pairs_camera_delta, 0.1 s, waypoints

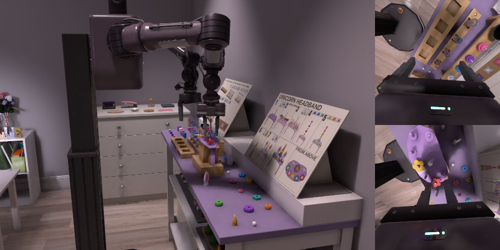R 96 31 1304, 1 97 23, 99 2 -12, 34. L 13 -41 1624, 0 97 23, 74 -15 65, 110. Base. Camera 514, -1 -97 -23

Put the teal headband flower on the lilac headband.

R: position x=+17 y=+8 z=-24 rotation rx=-0.1 ry=-0.9 rz=-0.1 grip=+6 | L: position x=+0 y=+0 z=+0 rotation rx=+0.1 ry=+0.0 rz=+0.0 | base forward=+0 left=+0 turn_left=+0.0
